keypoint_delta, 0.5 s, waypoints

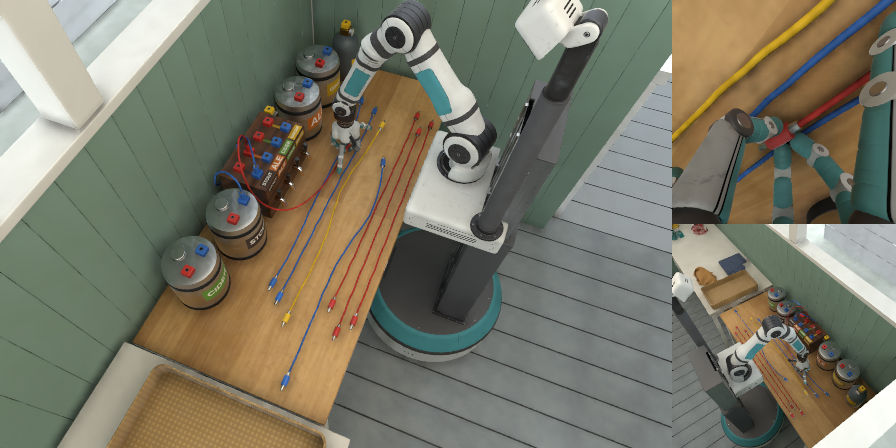R 37 1378 1161, 5 99 10, -85 -1 53, 14, tips 0 -15 146, 109 -35 133, 9 11 145, -11 12 146, -110 -35 131. Base. Camera 1395, 0 86 51, 100 0 0

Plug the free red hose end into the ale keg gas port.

R501503499507501497499501502t500534472i491503507m481476477r521473474l511504508 B500499500
